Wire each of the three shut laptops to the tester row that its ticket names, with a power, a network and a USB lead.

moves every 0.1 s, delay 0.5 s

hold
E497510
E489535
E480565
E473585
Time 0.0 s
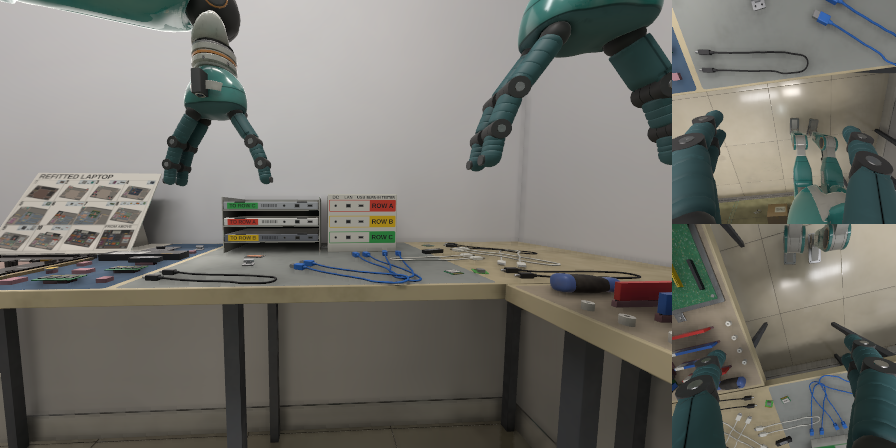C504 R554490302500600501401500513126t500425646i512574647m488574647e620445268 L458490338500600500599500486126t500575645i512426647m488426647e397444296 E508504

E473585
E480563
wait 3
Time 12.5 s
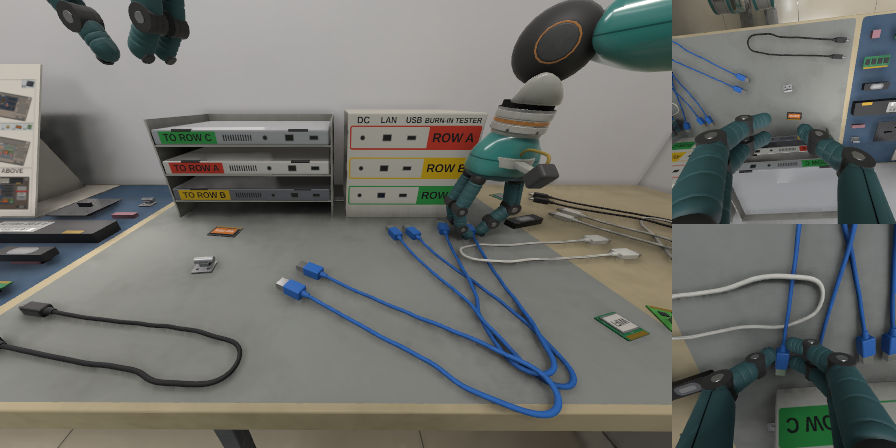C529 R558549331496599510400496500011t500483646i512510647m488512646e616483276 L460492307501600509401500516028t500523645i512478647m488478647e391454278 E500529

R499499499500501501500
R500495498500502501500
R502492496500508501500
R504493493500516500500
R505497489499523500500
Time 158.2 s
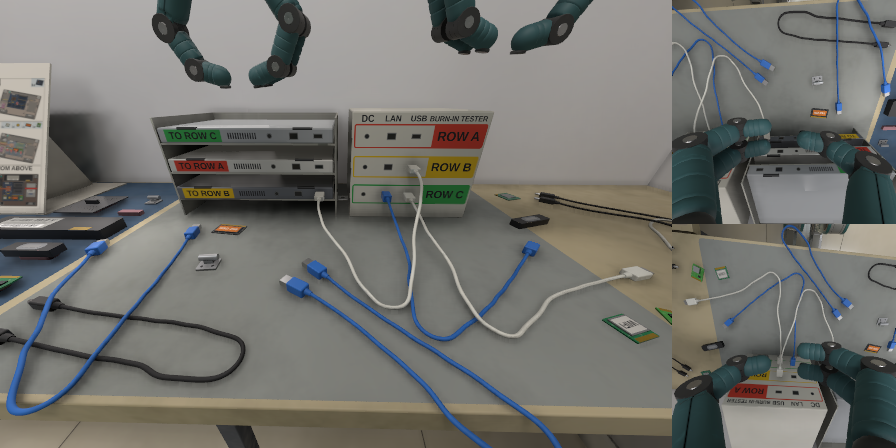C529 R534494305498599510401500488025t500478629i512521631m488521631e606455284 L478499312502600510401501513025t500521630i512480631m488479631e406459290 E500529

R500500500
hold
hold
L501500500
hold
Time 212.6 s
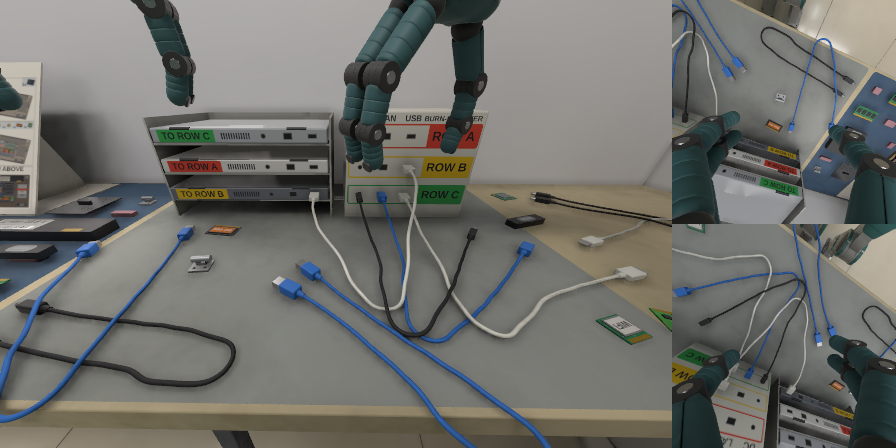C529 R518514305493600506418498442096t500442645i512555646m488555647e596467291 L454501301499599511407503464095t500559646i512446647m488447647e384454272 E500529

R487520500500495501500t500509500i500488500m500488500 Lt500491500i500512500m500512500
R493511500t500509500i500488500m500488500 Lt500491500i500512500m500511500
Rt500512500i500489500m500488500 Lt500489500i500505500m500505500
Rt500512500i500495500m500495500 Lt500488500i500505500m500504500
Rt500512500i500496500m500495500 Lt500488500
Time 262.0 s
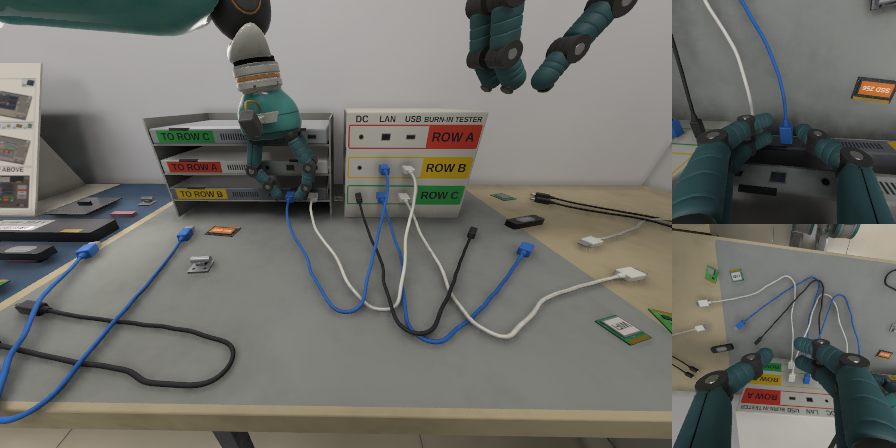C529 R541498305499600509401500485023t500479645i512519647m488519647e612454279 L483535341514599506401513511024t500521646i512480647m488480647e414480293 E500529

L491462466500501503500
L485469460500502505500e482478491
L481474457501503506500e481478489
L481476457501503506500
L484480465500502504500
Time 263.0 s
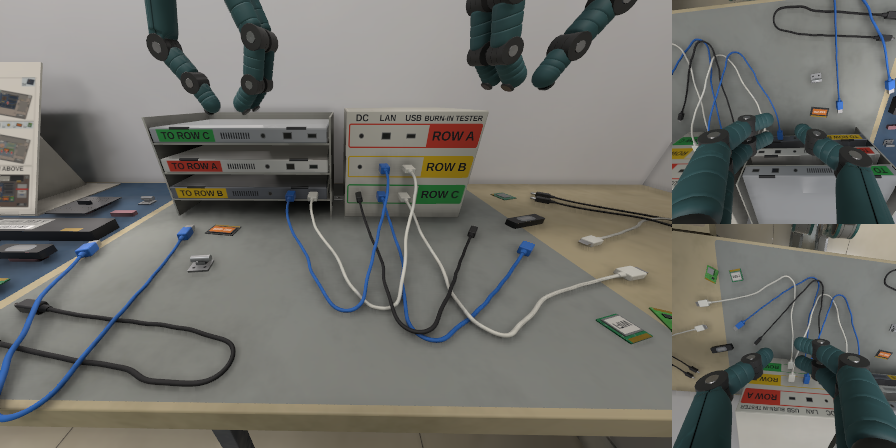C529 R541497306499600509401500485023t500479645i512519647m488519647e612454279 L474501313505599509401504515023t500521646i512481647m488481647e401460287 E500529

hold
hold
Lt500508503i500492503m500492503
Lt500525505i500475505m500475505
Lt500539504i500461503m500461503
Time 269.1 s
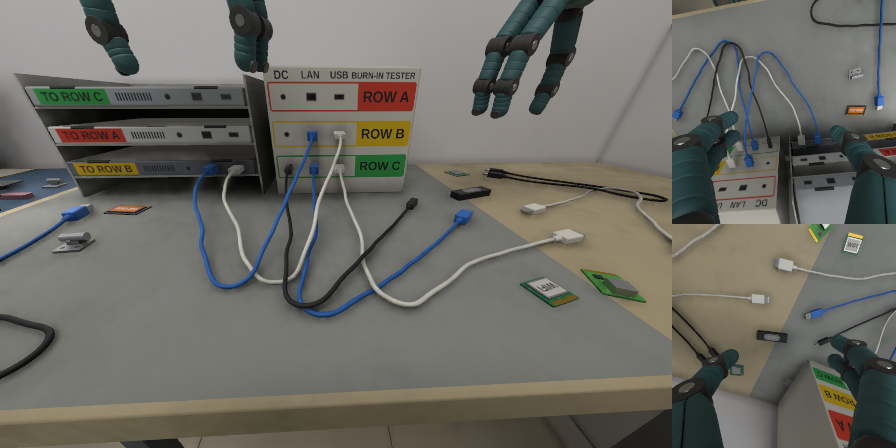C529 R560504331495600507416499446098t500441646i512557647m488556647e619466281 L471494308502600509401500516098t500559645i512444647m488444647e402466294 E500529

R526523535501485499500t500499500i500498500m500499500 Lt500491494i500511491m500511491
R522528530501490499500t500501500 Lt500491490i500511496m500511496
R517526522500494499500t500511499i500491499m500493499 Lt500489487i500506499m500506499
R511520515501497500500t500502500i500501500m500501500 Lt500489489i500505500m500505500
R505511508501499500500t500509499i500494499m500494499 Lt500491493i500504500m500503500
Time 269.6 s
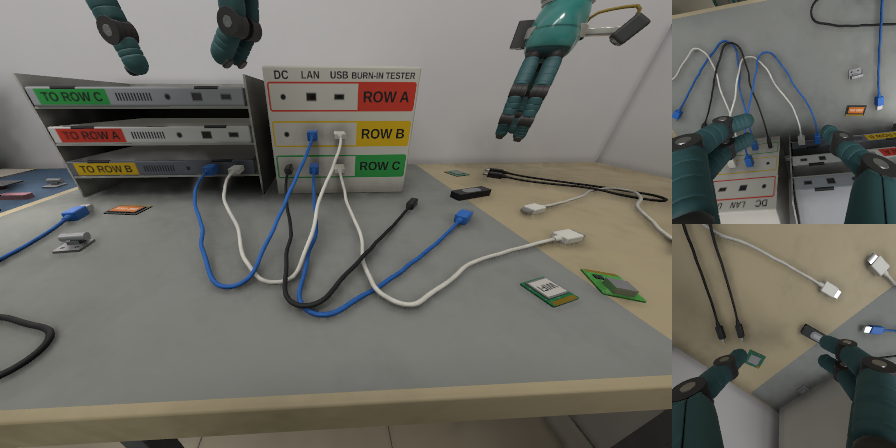C529 R577513351493600504442499418078t500451646i512547647m488546647e615470284 L471494308502600509401500515070t500549646i512462640m488462640e402466294 E500529

Rt500496500i500505500m500505500 Lt500493498i500503500m500503500
Rm500504500 Lt500495500
Lt500495500
R500500500 Lt500495499i500501499
Lt500492497i500504498m500504498
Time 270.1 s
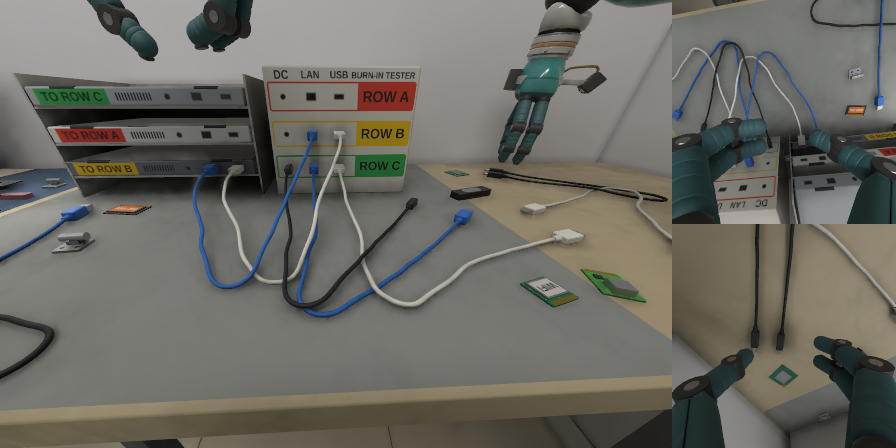C529 R588526366493600503457499410066t500458646i512541647m488541646e606475291 L471494308502600509401500516038t500531631i512476631m488476631e402466294 E500529

Lt500499499i500502499m500502499
L499500500t500501501i500499501m500499500
Lm500498501
hold
hold
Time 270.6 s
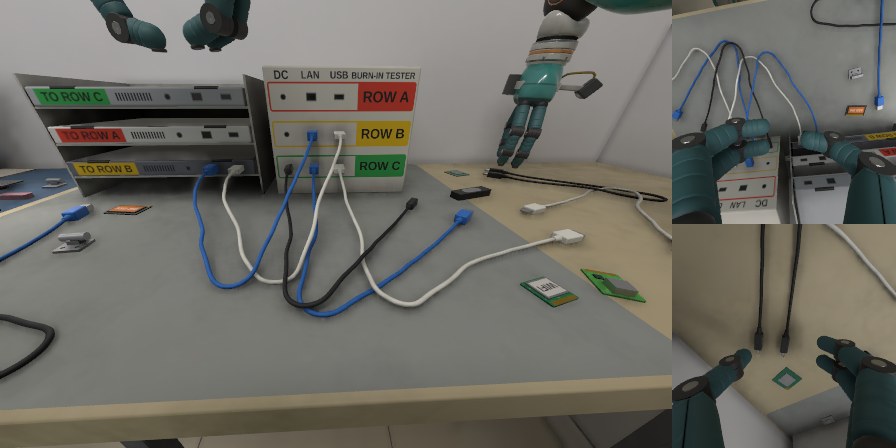C529 R588527366493600503457500409072t500455645i512544646m488544646e606475291 L471494308502600509401500516028t500524629i512478631m488479631e402466294 E500529

R497502495494501504500
R493503489489501507500
R491504486491501506500
R491504487
R495508491
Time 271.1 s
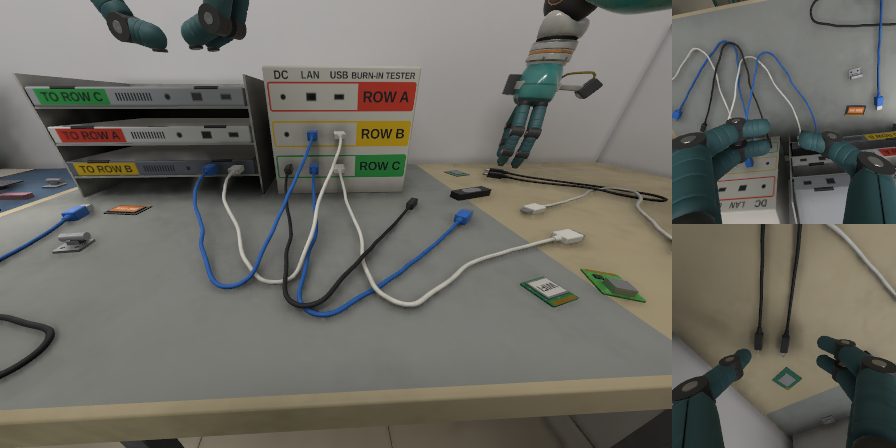C529 R588527366493600503457500410073t500455645i512544646m488544646e606475291 L471494308502600509401500516027t500523630i512479631m488479630e402466294 E500529

R498511497
R500512500e501502500
R500510500
R501505500
R500501500
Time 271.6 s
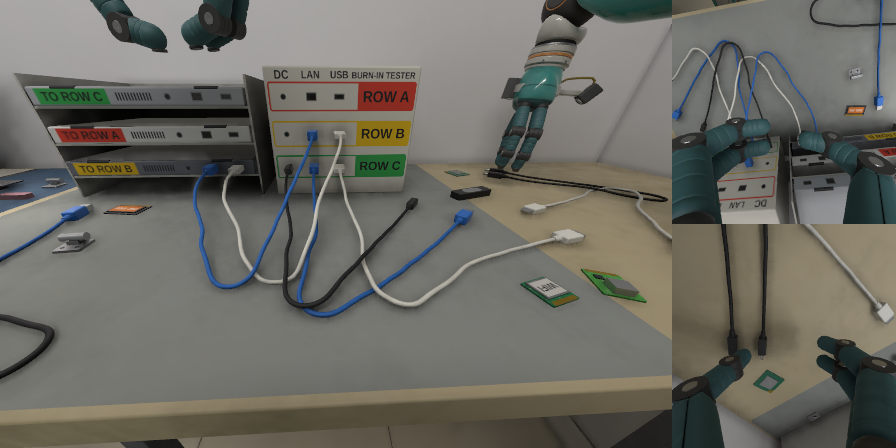C529 R584529360486599492457487411073t500455645i512544646m488544646e606477291 L471494308502600509401500516027t500523630i512479631m488479630e401466294 E500529

R497501497
R495501493
R495500491
R495500491
R494500492
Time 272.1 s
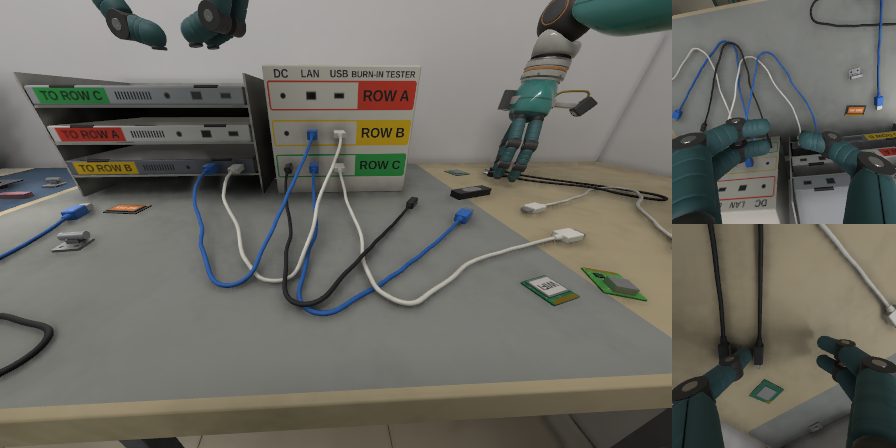C529 R584533360486599492457487411073t500455645i512544646m488544646e606477291 L471494308502600509401500516027t500523630i512479631m488479630e402466294 E500529

R494500493
R496500496
R499500499
R502500502
R503500504
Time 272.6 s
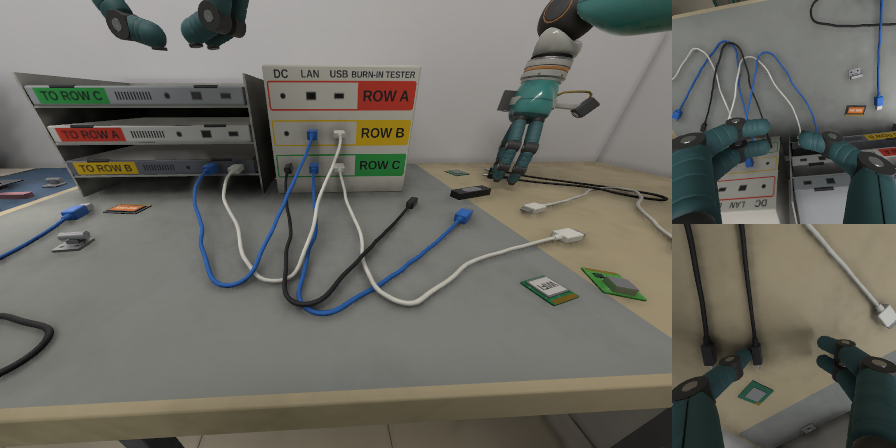C529 R581533356486599492457487411073t500455645i512544646m488544646e609478289 L471494308502600509401500516027t500523630i512479631m488479630e402466294 E500529

R502500504
hold
hold
hold
R503500504506500496500t500506493i500491489m500491489
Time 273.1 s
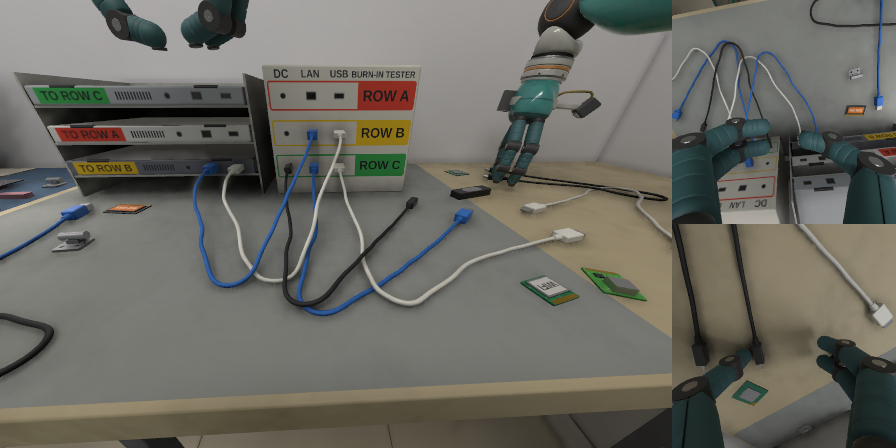C529 R581533355486599492457487411073t500455645i512544646m488544646e610478288 L471494308502600509401500515027t500523630i512479631m488479630e402466294 E500529

R506500507511500492500t500511488i500488484m500487484
R507500508508500494500t500512485i500489486m500488486
R506500508503500498500t500510489i500490492m500490492
R504501508i500490498m500490498
R503501506t500503498i500489499m500489499
R502500503t500503500i500495500m500495500
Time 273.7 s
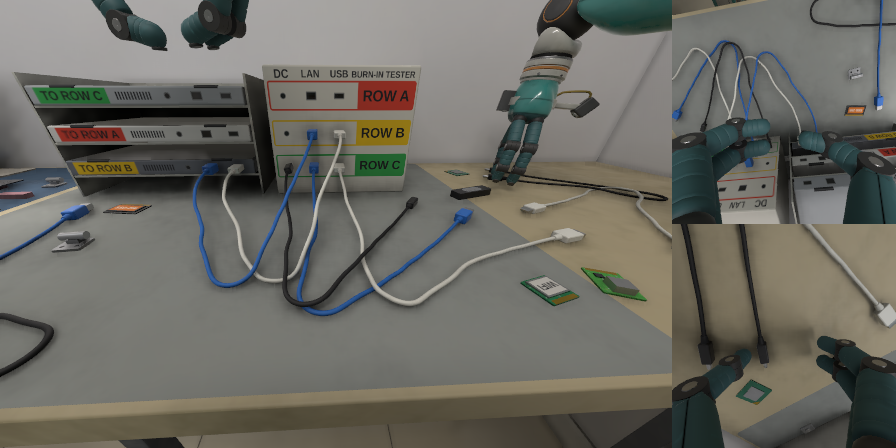C529 R582533357490599498456493410064t500458643i512539642m488539642e611478287 L471494308502600509401500516027t500523630i512479631m488479630e402466294 E500529

Rt500505501i500495500m500495500
Rt500507500
Rt500505500m500498500
Rt500504500
Rt500499500m500499500
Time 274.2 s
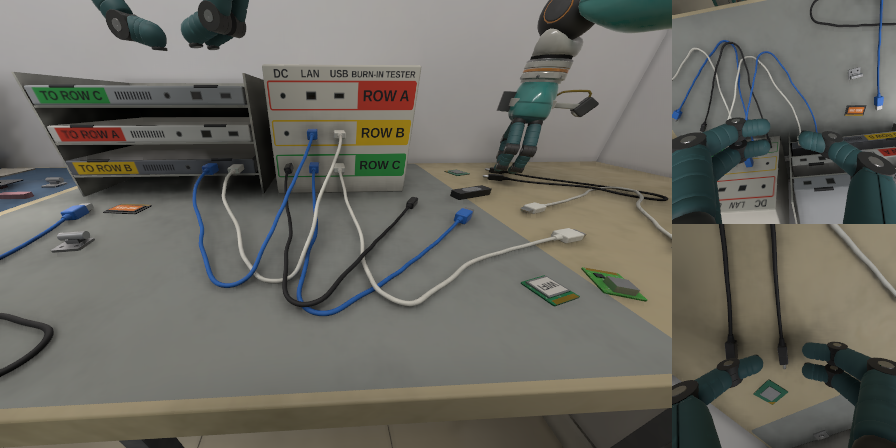C529 R585533361493600502456499410036t500471629i512524631m488524631e610478287 L471494308502600509401500516027t500523630i512479631m488479630e402466294 E500529

Rt500504498i500495498m500496498
Rt500502500i500499500m500499500
R500501500500499500500t500505498i500497499m500497499
R501504500500493500500t500501501i500502501m500502501
R502508499500487500500
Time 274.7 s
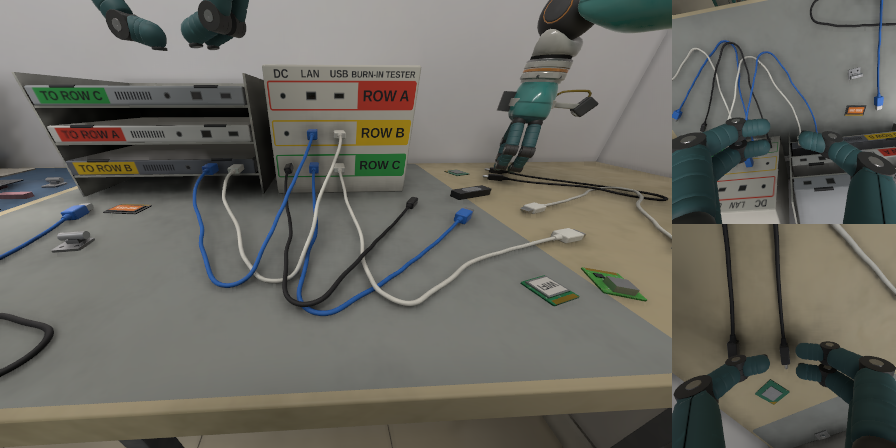C529 R585533361493600503456499410024t500478630i512519631m488519631e610478288 L471494308502600509401500516027t500523630i512479631m488479630e402466294 E500529

R502510499500486500500t500499501
R501510499500489500500
R501509500
R501508500
R500505500500500500500
hold
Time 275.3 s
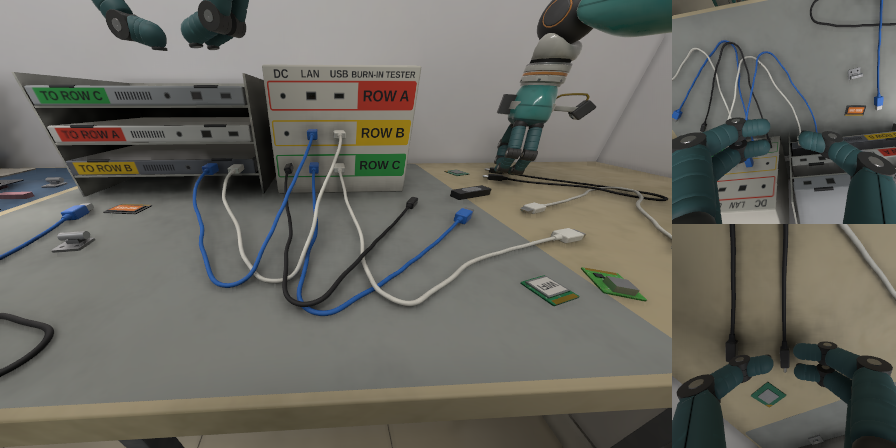C529 R585535361493600502465499406020t500481629i512518630m488518630e610479288 L471494308502600509401500516027t500523630i512479631m488479630e402466294 E500529

hold
Rt500506500i500496500m500495500
hold
Rm500495500
Rt500503500i500496501m500495500
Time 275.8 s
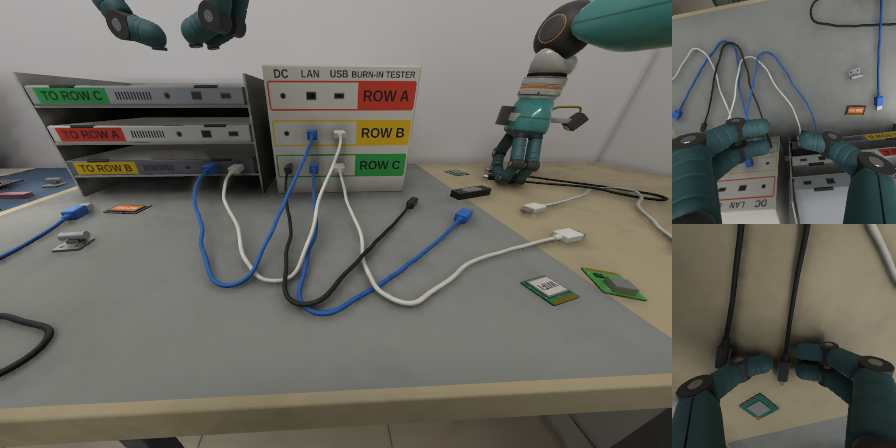C529 R586539361493600501475499403021t500480629i512518630m488519631e609480288 L471494308502600509401500516027t500523630i512479631m488479630e402466294 E500529

Rt500502500i500496501m500495500
Rt500502500i500496501m500495500
Rt500503500i500496501m500495500
Rt500498500i500496501m500500499
Rt500501499i500499500m500498499
Rt500505497i500496498m500495497
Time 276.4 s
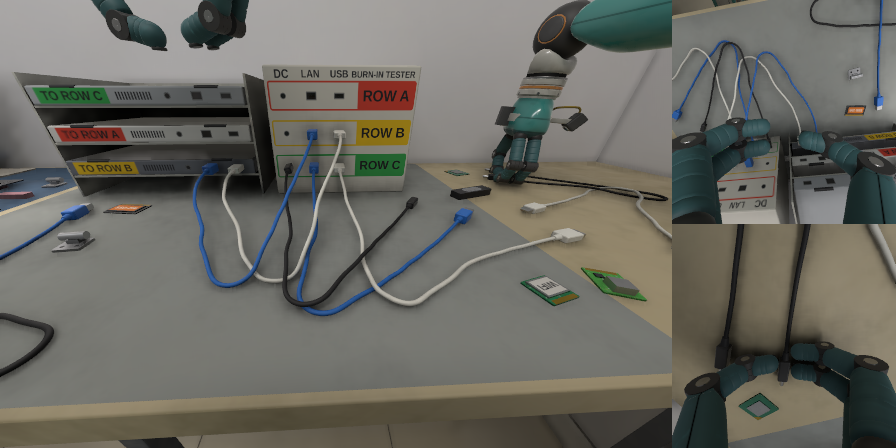C529 R586539361493600501475499403011t500486629i512514630m488514631e609480288 L471494308502600509401500516027t500523630i512479631m488479630e402466294 E500529

Rt500510495i500494497m500492496
Rt500510494i500493496m500491495
Rt500509495
Rm500491496
Rt500509495
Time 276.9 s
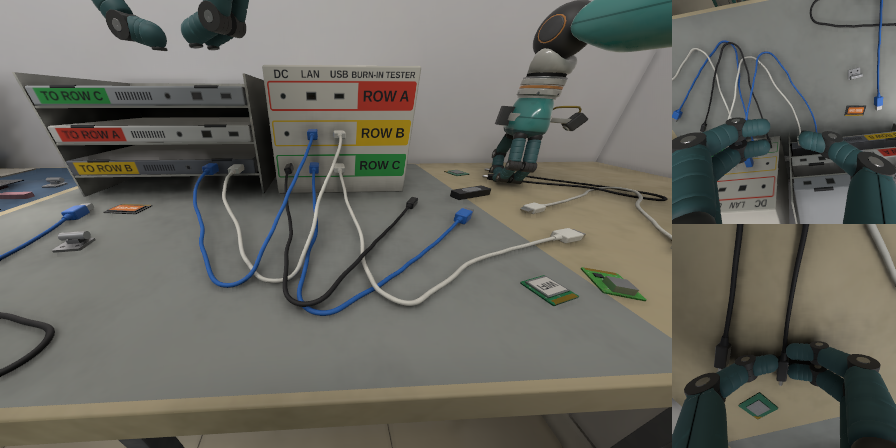C529 R585539361493600501475499403008t500486630i512510631m488510631e609480288 L471494308502600509401500516027t500523630i512479631m488479630e402466294 E500529

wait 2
E491500
E467500
E434500
E404500
E388500
E391500
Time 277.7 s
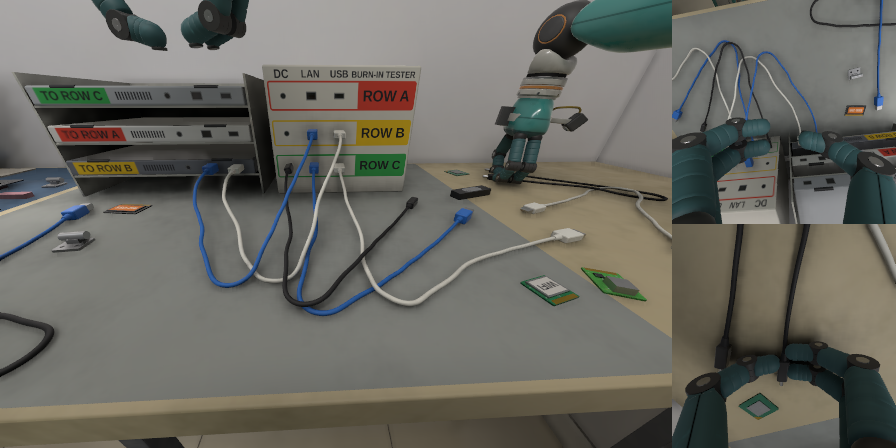C529 R586539361493600501475499403005t500487629i512509630m488510631e609480288 L471494308502600509401500516027t500523630i512479631m488479630e402466294 E500529

E413500
hold
hold
hold
hold
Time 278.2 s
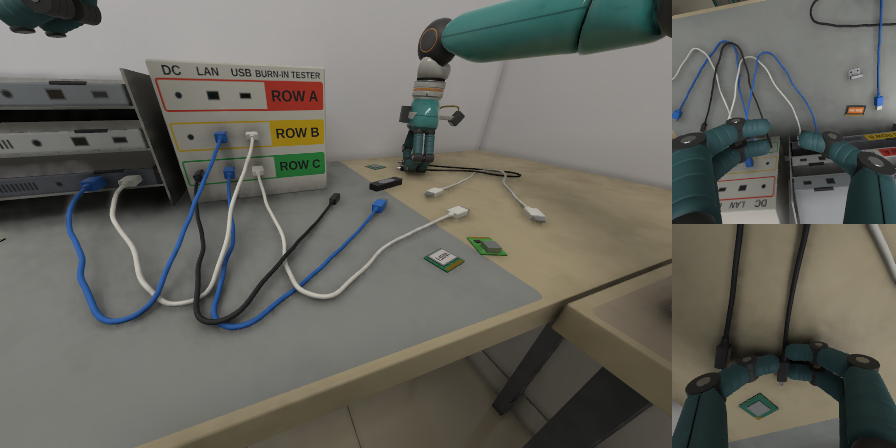C529 R535539381493600499509499400005t500487629i512509630m488510631e583480321 L445494292499600509402500481027t500523630i512479631m488479630e385466256 E480529

hold
hold
hold
R500495500
R501488500
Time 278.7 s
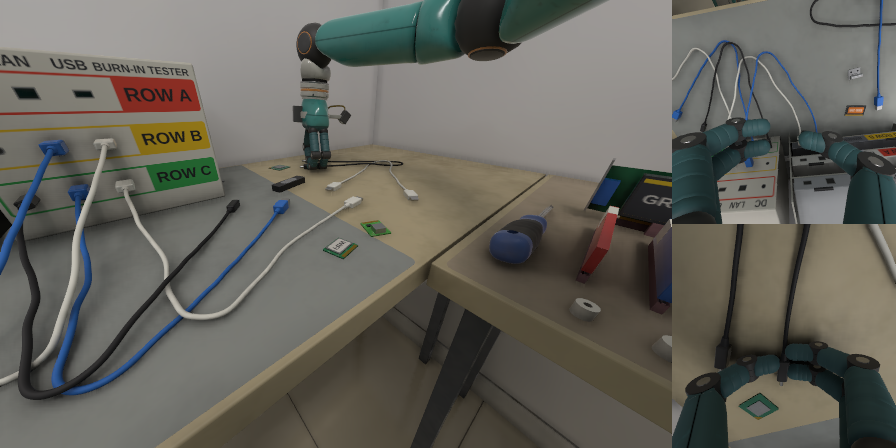C529 R488539384494600497538499408005t500487629i512509630m488510631e551480340 L429494272496600509412500453027t500523630i512479631m488479630e382466220 E463529

R502483498500499500500
R505482493500498500500
R511479484500496500500
R518479477500494500500e531486499
R524482472499490500500
R526486470499485500500
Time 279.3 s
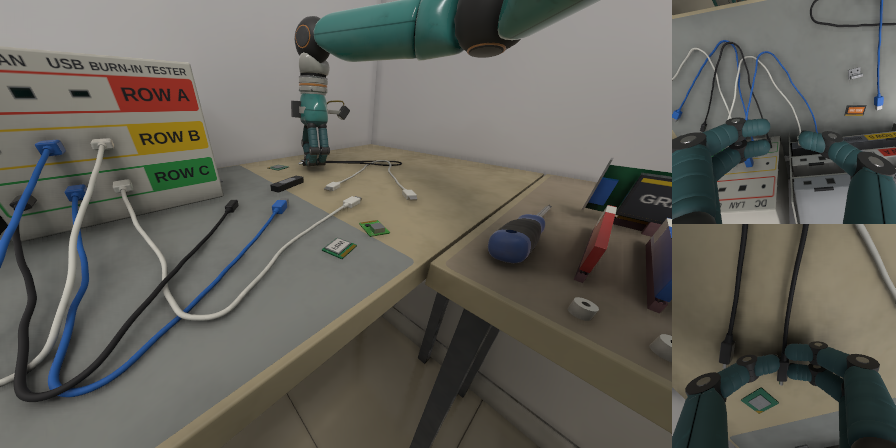C529 R488536384494600497538499408005t500487629i512509630m488510631e551479340 L428494272496600509412500453027t500523630i512479631m488479630e382466220 E463529

R529491469499481500500
R530495470499480500500
R533503473499481500500
R533510478499484500500
R532516483499487500500
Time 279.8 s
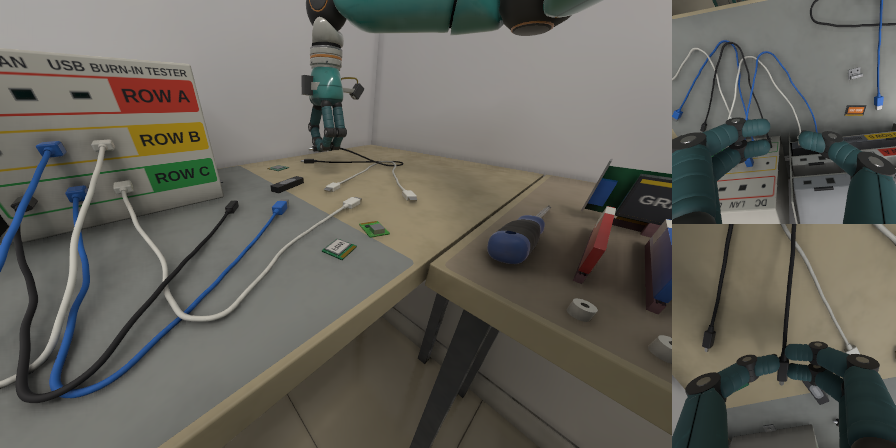C529 R497526373494600496550500413005t500487629i512509630m488510631e564474340 L428494272496600509412500453027t500523630i512479631m488479630e382466220 E463529

R528518488499491500500
R521518494500494500500
R513516500
R508515502
R505513502
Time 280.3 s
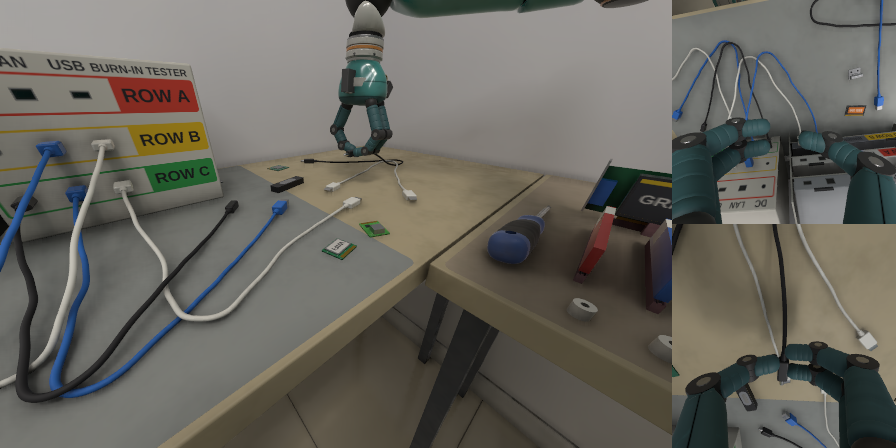C529 R513527359496600494575500434005t500487629i512509630m488510631e584469334 L428494272496600509412500453027t500523630i512479631m488479630e382466220 E463529

R502510501
R500507500
hold
R500501500
hold
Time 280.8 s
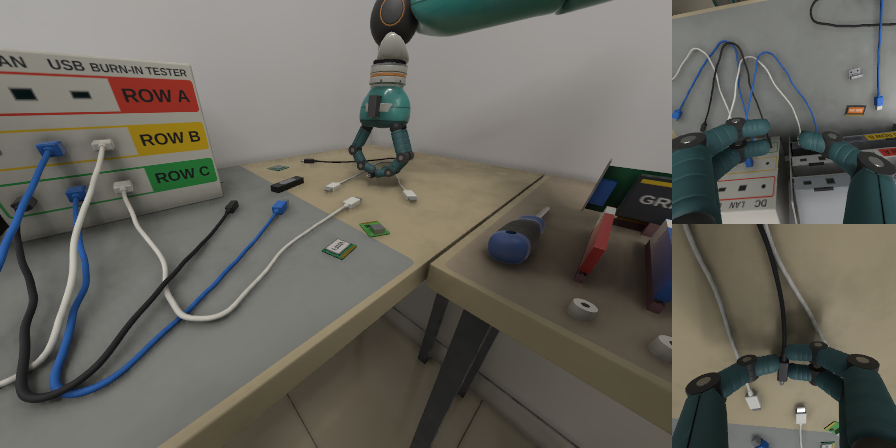C529 R522536357496600494580500440005t500487629i512509630m488510631e592467330 L428494272496600509412500453027t500523630i512479631m488479630e382466220 E463529

hold
Rt500508495i500495498m500493496
Rt500501498i500502500m500500498
Rt500493500i500510501m500509500
Rt500490501i500512501m500512500
Rt500489501i500511501m500512500
Rt500494500i500506500m500506500
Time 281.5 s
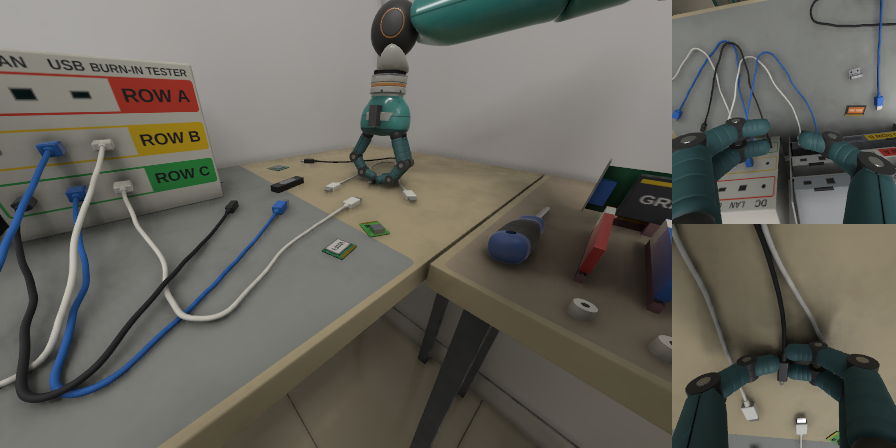C529 R522538357496600494580500440005t500487629i512509630m488510631e592468330 L428494272496600509412500453027t500523630i512479631m488479630e382466220 E463529

Rt500498500i500502500
hold
hold
hold
hold
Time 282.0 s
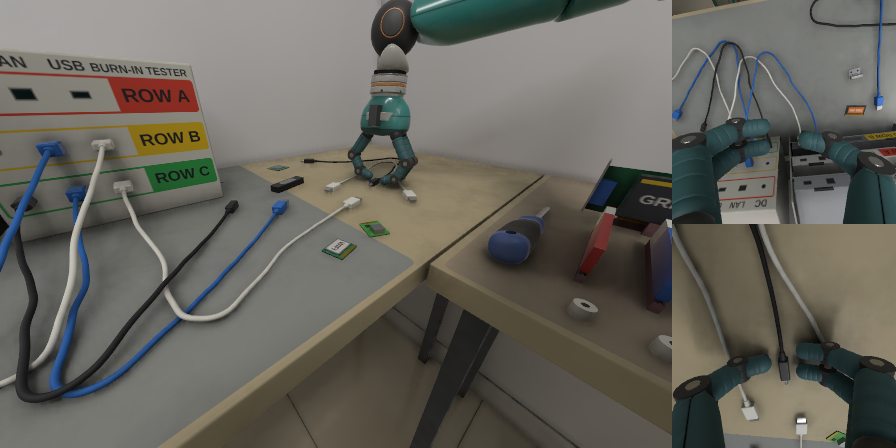C529 R522538357496600494580500440026t500478630i512521631m488521631e592468330 L428494272496600509412500453027t500523630i512479631m488479630e382466220 E463529

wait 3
R500498500
R500495500
R500491500
R500488500
R499486500
R497485499500499500500
R492486497499497500500e494495503
R483490494499495500500
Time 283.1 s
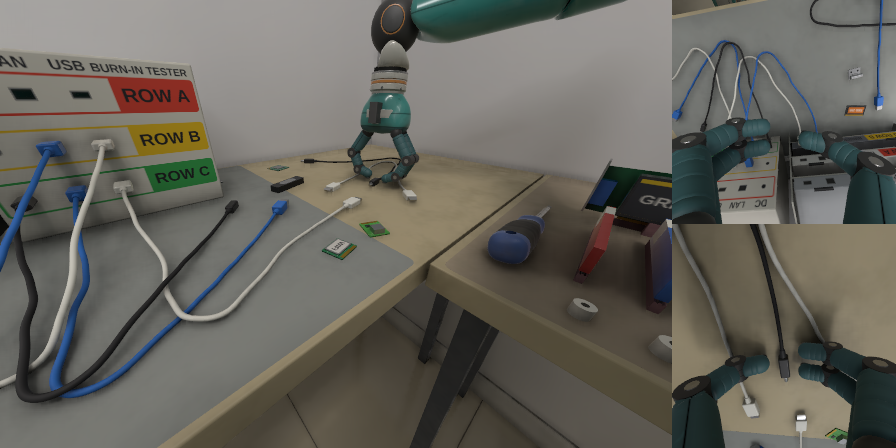C529 R522537357496600494580500440028t500477630i512522631m488522631e592468330 L428494272496600509412500453027t500523630i512479631m488479630e382466220 E463529

R476493493500494499500
R473496491500492499500 L500501500
R472496491500492500500
R472496490500492500500
R475496491500493500500
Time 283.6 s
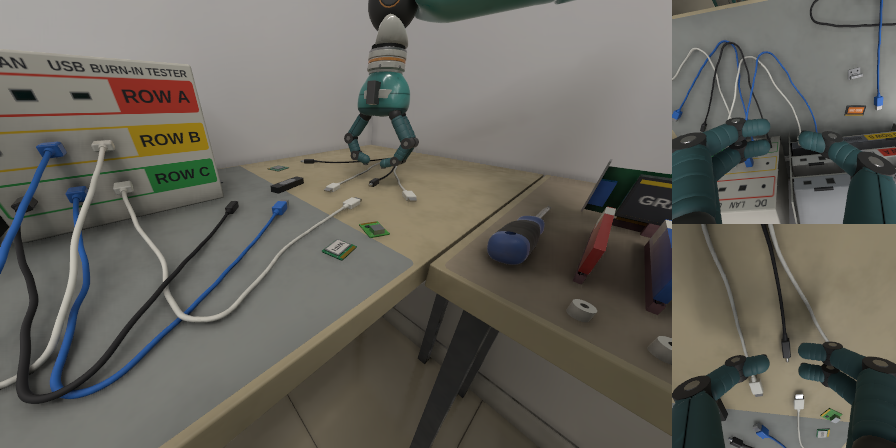C529 R520530356496600494582500442028t500477630i512522631m488522631e591466330 L428494272496600509412500453027t500523630i512479631m488479630e382467220 E463529

R481497493500494500500
R489499496
R495500499
R499500500
hold
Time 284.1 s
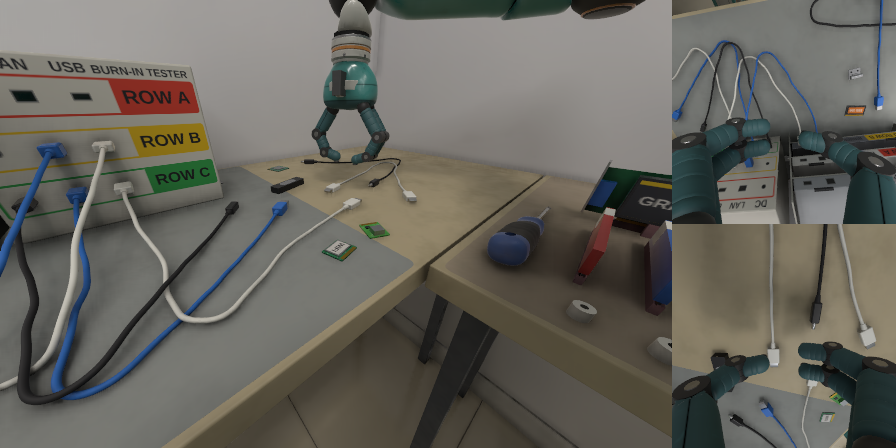C529 R505528351498600493589499454028t500477630i512522631m488522631e580471336 L429495272496600509412500453027t500523630i512479631m488479630e382467219 E463529

hold
E508500
E532500
E565500
E596500
E613500
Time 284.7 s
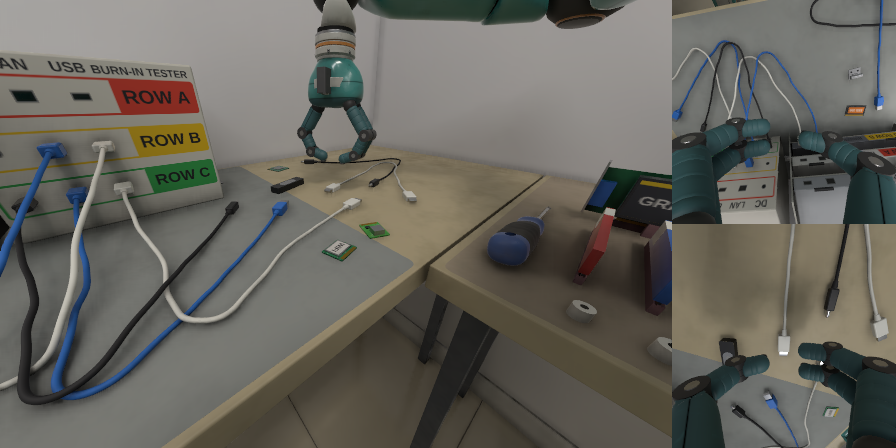C529 R501527350498600493591499458028t500477630i512522631m488522631e575473337 L429495272496600509412500453027t500523630i512479631m488479630e382467219 E463529

E609500
E587500
hold
hold
hold
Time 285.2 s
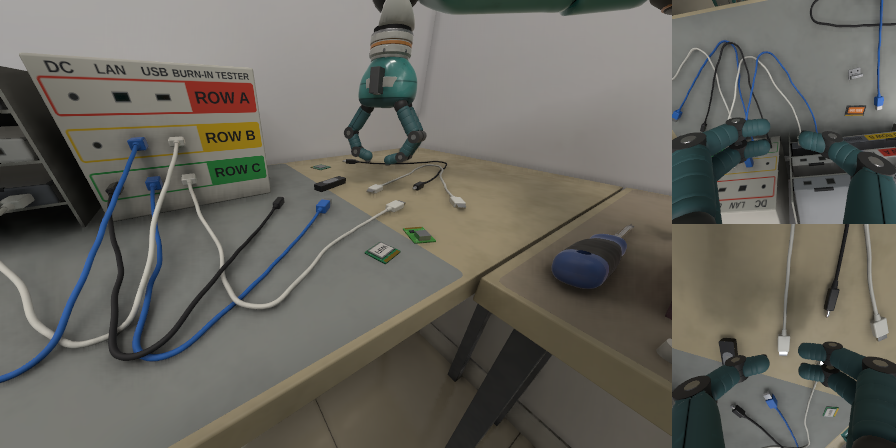C529 R528527347497600494579499439028t500477630i512522631m488522631e597473319 L440495287498600509404500473027t500523630i512479631m488479630e383467245 E475529

hold
hold
hold
hold
B500500498
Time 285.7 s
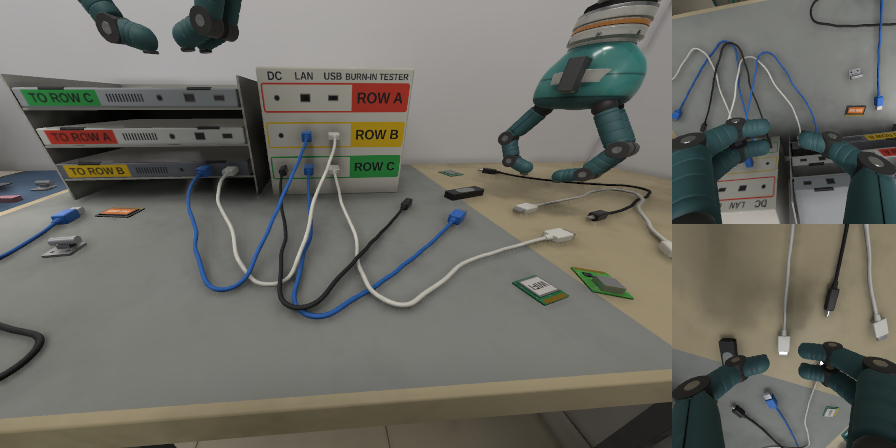C529 R575527326494600496547499412028t500477630i512522631m488522631e627473272 L470495307502600509401500514027t500523630i512479631m488479630e401467293 E499529

B500500489
B500500475
B500500459
B500500446
B500500437
B500500430
B500500428
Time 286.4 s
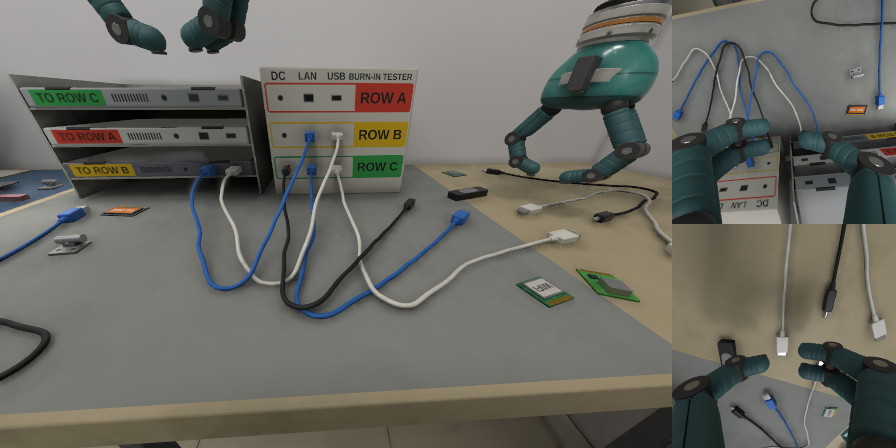C529 R575527326494600496547499412028t500477630i512522631m488522631e627473271 L470495307502600509401500515027t500523630i512479631m488479630e401467294 E500529

B500500432
B500500439
B500500448
B500500461
B500500476
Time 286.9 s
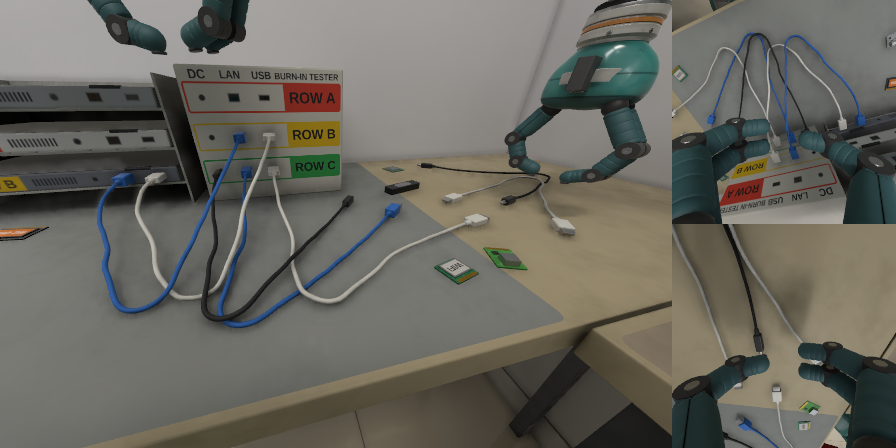C529 R575527326494600496547499412028t500477630i512522631m488522631e629473267 L471495307502600509401500515027t500523630i512479631m488479630e404467296 E500529

hold
hold
hold
hold
hold
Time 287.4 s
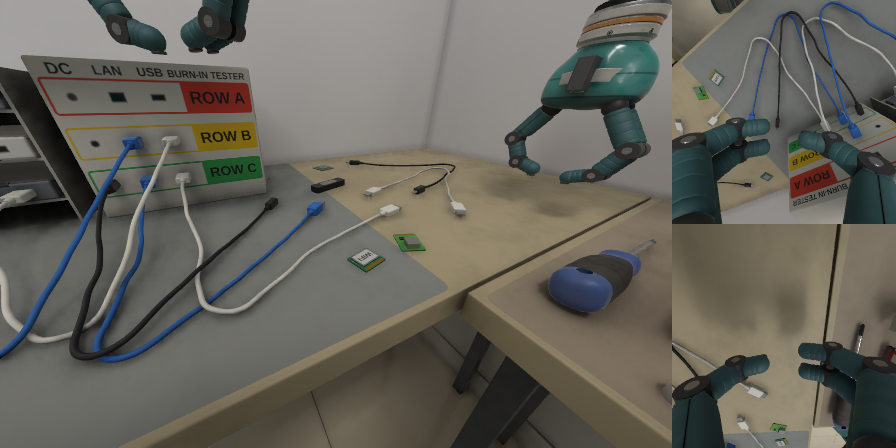C529 R575527326494600496547499412028t500477630i512522631m488522631e627473271 L470495307502600509401500515027t500523630i512479631m488479630e401467294 E500529

R497496500500513500500 L508504506500487500500e504487502
R494491500500526500500 L515508512500475500500e509475504
R494489500500531500500 L518510515500470500500e514470505
R494490499500531500500 L518510516500469500500e515473505
R494490499500531500500 L518509516500469499500e518484507
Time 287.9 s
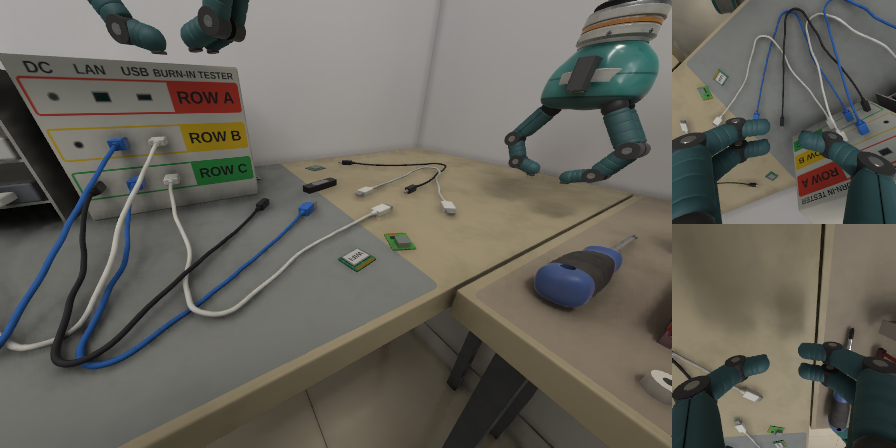C529 R575527326494600496547499412028t500477630i512522631m488522631e627473271 L470495307502600509401500515027t500523630i512479631m488479630e401467294 E500529

R493490500500532500500 L519509515500469499500e520495509
R493490500500531500500 L518510514500470500500
R493489500500531500500 L518509515501470500500
R495492499500531500500 L518510515501469499500
R496494500500531500500 L518510515500469499500
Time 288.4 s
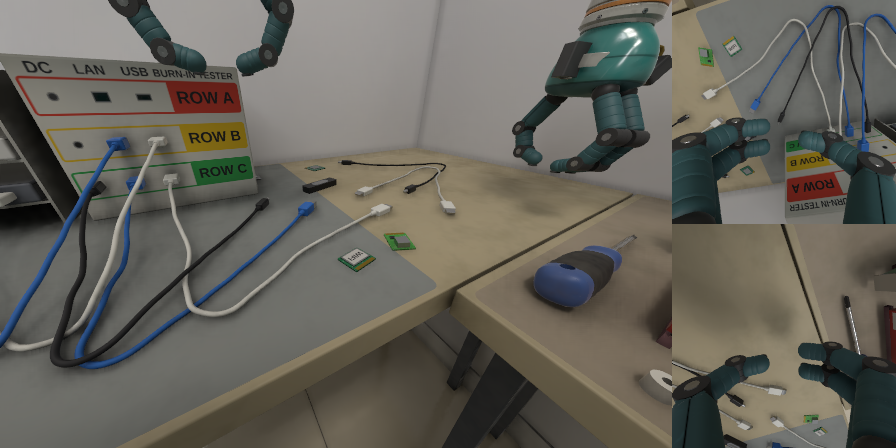C529 R573523325493600498507499400028t500477630i512522631m488522631e627471271 L477499313498600509403500475027t500523630i512479631m488479630e407456296 E500529

R498496500500531500500 L518510515500470499500
R499498500500531500500 L518509515501470500500
R500498500500532500500 L518510515501469500500
R500498500500531500500 L518510515501469500500e524503505
R500499500500531500500 L518510515501470499500e523502504
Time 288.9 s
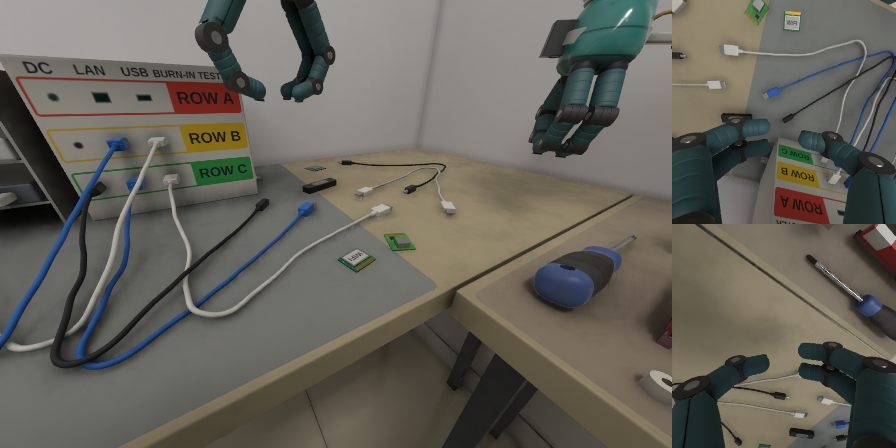C529 R569518325493600503452499413028t500477630i512522631m488522631e626469272 L487504321494600506432501427027t500523630i512479631m488479630e418456301 E500529

R500499500500531500500 L518509515501470499500e523502503
R500499500500531500500 L518509515501470499500
R500499500500531500500 L518510515501470500500
R500499499500531500500 L518510515500470500500
R500498500500531500500e498497503 L518510515501471500500
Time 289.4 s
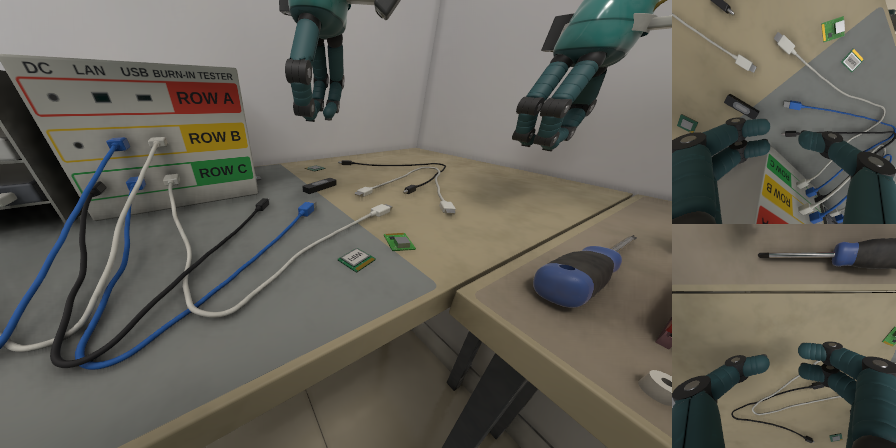C529 R569516325495600506412499453028t500477630i512522631m488522631e626469272 L497509329492600502483501401027t500523630i512479631m488479630e431458304 E500529

R499498500500531500500 L519517516501475499500
R499498500500532500500 L520525516501479499500
R500499500500531500500 L517526514501486500500
R500499501500530500500 L513522511501493500500
R500499500500525500500 L507513506
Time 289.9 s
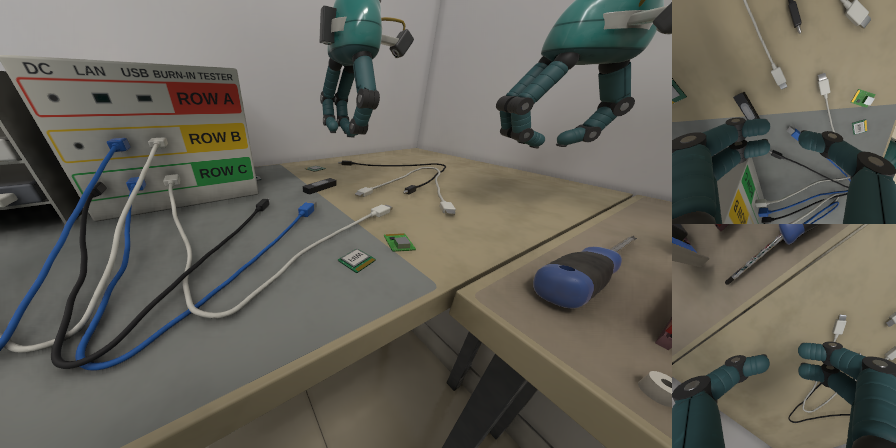C529 R569516325499600508400499509028t500477630i512522631m488522631e626469272 L507514337492600498538501408027t500523630i512479631m488479630e445461305 E500529

R500499500500518500500
R500499500500509500500
R500500500500503500500
hold
hold
